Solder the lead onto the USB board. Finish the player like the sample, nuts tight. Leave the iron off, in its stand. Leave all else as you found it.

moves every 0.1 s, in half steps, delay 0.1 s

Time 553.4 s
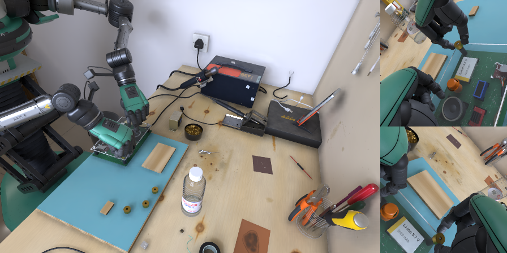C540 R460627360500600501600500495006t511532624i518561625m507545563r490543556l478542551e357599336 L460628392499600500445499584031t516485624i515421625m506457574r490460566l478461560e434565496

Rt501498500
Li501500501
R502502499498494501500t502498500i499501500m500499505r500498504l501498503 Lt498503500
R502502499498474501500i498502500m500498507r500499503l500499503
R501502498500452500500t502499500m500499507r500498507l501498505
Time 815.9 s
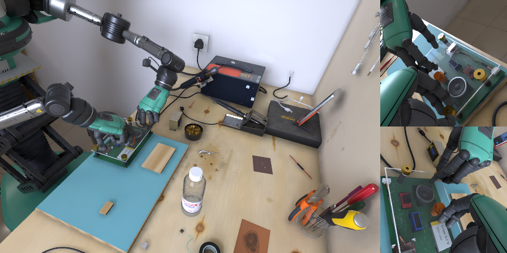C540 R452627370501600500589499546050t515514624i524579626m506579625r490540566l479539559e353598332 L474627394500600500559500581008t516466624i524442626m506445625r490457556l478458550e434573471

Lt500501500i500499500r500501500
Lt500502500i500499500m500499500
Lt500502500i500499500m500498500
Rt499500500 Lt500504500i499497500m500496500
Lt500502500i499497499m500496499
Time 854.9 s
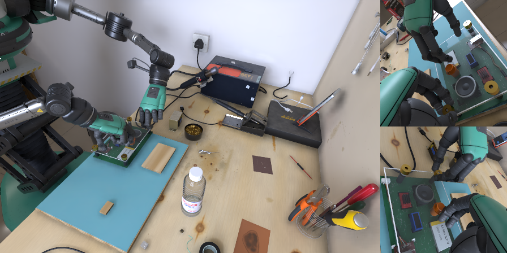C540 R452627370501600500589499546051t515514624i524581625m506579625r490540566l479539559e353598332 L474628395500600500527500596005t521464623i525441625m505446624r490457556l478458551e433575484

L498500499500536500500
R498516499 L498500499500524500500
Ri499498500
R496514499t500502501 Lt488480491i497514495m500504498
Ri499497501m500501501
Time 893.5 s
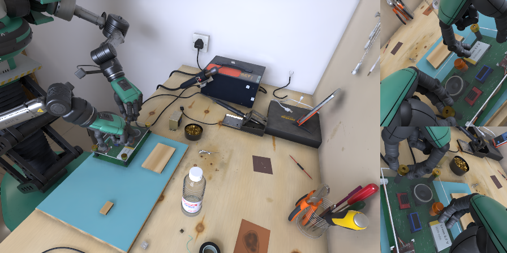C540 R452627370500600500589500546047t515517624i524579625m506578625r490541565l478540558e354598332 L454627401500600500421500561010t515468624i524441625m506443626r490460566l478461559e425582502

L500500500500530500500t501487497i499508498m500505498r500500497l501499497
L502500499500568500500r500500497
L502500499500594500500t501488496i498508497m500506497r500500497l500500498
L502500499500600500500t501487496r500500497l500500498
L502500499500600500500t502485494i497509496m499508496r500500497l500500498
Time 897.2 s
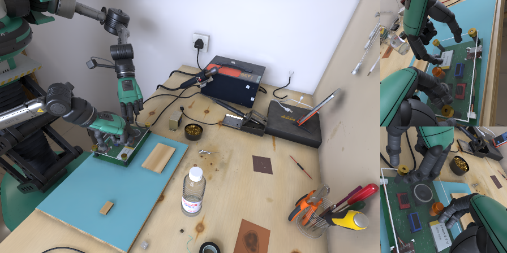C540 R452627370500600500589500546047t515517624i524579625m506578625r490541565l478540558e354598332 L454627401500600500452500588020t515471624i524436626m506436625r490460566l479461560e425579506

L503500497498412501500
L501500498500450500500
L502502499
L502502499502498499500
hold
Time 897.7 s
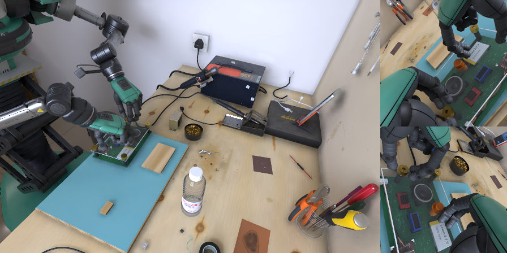C540 R452627370500600500589500546047t515517624i524579625m506578625r490541565l478540558e354598332 L454627401500600499421500561020t515471624i524436626m506436625r490460566l479461560e425583502

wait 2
L501502502t500498500i500504499m500502500
Lt500496500i500506499m500504500
Li500505500
Lt500496500i499499500m500504500
Lt499496500m500504500
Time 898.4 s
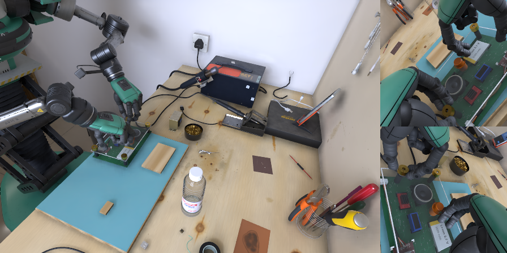C540 R452627370500600500589500546047t515517624i524579625m506578625r490541565l478540558e354598332 L454627401500600500421500561013t515468624i525439626m506439625r490460566l479461560e424583502

Lt500501500m500504500
Lt500499500i500501500m500500499
Lt501493498i500504499m500502498r500500499l500500499
Lt501486496i499507498m500505497r500500497l501500497
Lt501486495i499507498m500506498
L501500498500506500500t501489497i499505499r500500497l501499497
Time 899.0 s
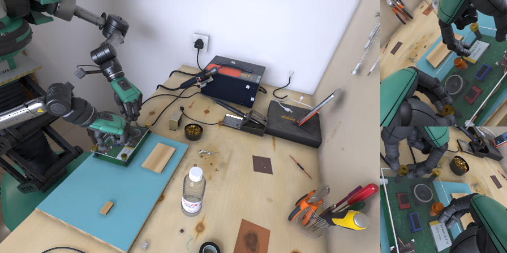C540 R452627370500600500589500546047t515517624i524579625m506578625r490541565l478540558e354598332 L454627401500600500421500561009t515465624i524439625m506442624r490460564l479461557e424583502

L501500498500540500500t501490497r500500497l501500497
L501500498500578500500r500500497l500500498
L501500498500598500500i499506498m499504498r500500497l500500498
L501500498500600500500t501487496i499507498m499505498r500500497l500500498
L501500498500600500500t501485495i499508497l500499498
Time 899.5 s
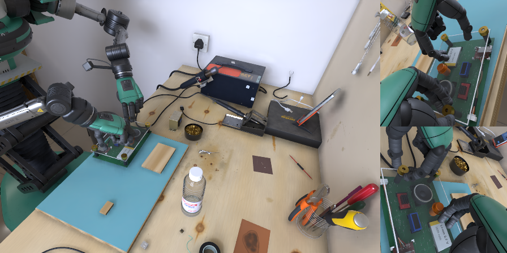C540 R452627370500600500589500546047t515517624i524578625m506578625r490541565l478540558e354598332 L454627401500600501471499596009t515465624i523439625m506443624r490460559l479461554e426577506

L501500498498600501500m500506497r500499498l500499498
L501498498498602501500m500505498
L499498498498604499500l500499499
L499500498499606498500r499499499
L499500498499604498500t500488496i499507498
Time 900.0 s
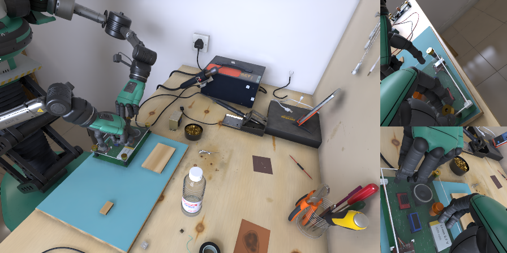C540 R452627370500600500589500546047t515516624i524578625m506578625r490541565l478540558e354598332 L454627401501600500548500588008t516465624i524440625m506443624r491459557l478459552e429577496

L499498498500574500500t500495498i499503499m500502499r500499500
Lt500501500i500499500m500499500r501501501l500501500
Lt500501500i500498500
L500500500t500501500i500498500m500498500
Lt500501500i500498500m500497500
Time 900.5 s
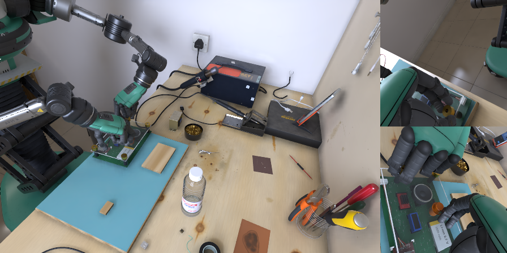C540 R452627370500600500589500546047t515517624i524578625m506578625r490541565l478540558e354598332 L454627401500600499580500561012t516467624i524438625m506441625r491459558l478460552e432577483

Lt500502500
hold
L500502500500498500500
L502502499500468500500t499501500m500498500r499500503l501501503e496498532
L502500499500428500500t499501500m500497500r499500504
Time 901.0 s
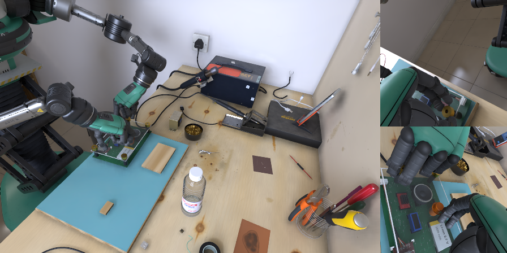C540 R452627370500600500589500546047t515517624i524579625m506578625r490541565l478540558e354598332 L454627401501600500575500566017t516469624i524437625m506439625r491460558l478460552e432577485

L502500501501402502500r500501503
L501500502501396502500i500499500r500501503l500500504
L500500500499396502500r500500502l500500504
L499500498498400501500r500500502
L499500498498400501500r500500502l500500502
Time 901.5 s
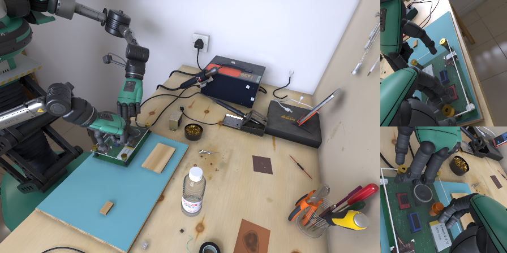C540 R452627370500600500589500546047t515517624i524579625m506578625r490541565l478540558e354598332 L454627401500600501498499600019t515470624i524436625m506436625r490460563l479461558e427577504

L499500498500400500500r500500502
L500502500501400502500
L501502498501398502500r500499501
L503500497498420501500e501524473
L504500499499458498500
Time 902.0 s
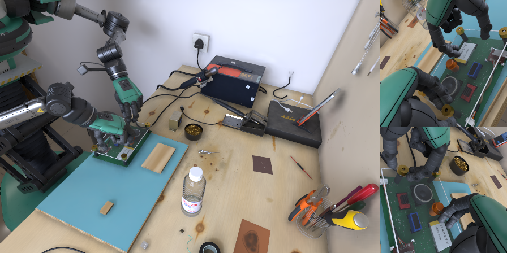C540 R452627370500600500589500546047t515517624i524579625m506578625r490541565l478540558e354598332 L454627401500600499425500566019t515470624i524436625m506436625r490460565l478461559e425581503

hold
L502502499
hold
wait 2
L499500498t500498500i500502500m501501500
Lt500495500i500504500m501504500
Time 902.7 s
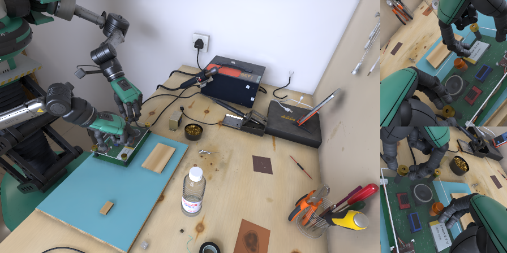C540 R452627370500600500589500546047t515517624i524579625m506578625r490541565l478540558e354598332 L454627401501600500421501562019t515470624i524436625m506436625r490460566l478461559e425582502

hold
Lt500498500i500504500m500504500
Lt500501500i500504501m500504501
L502502499i499500500m500504500
Lt500495499i499501499m500500499
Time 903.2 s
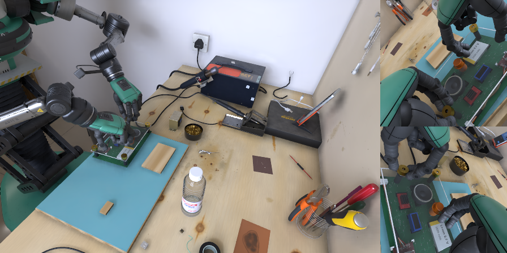C540 R452627370500600500589500546047t515517624i524579625m506578625r490541565l478540558e354598332 L454627401501600500421501562013t515468625i524440626m507441626r490460566l478461559e425582502

Lt501487497i499504498m499502498r500500498l501500499
Lt501483494i499507497m499505497r500500497l501500497
Lt501488496i499506498m500504498
L502500499501506502500m500505498r500500497l501500497
L502500499501540502500i499506498r499500497
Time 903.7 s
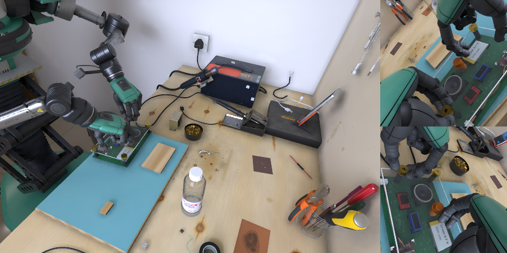C540 R452627370500600500589500546047t515517624i524579625m506578625r490541565l478540558e354598332 L454627401500600500422500562010t515466624i524440625m506441624r491460563l479461556e425581502

L501500498500578500500i499507498l500500498
L502500499499598498500t501488496r500500497l500500498
L502498499499600498500t500485496i499508498m500506498l500500498
L503498497498598501500t500484494r500499497l500499498
L503498497498600501500t500485495i498509497m500507497
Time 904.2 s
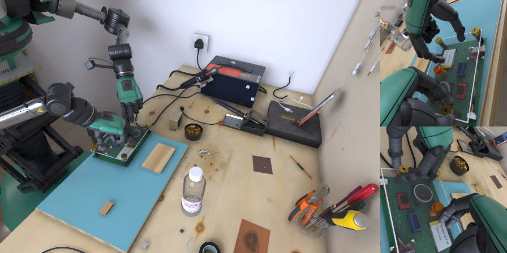C540 R452627370500600500589500546047t515517624i524578625m506578625r490541565l478540558e354598332 L454627401501600501480499598008t516465624i524441625m506442625r490460559l479461553e427576505

L501500498500602500500l500499499
L501500496499604498500
L499500496500606500500r500499499l500499499
L499500498500604500500t500487496i499507498m500505498e523492411
L499498498500574500500t500494498i499503499m500502499
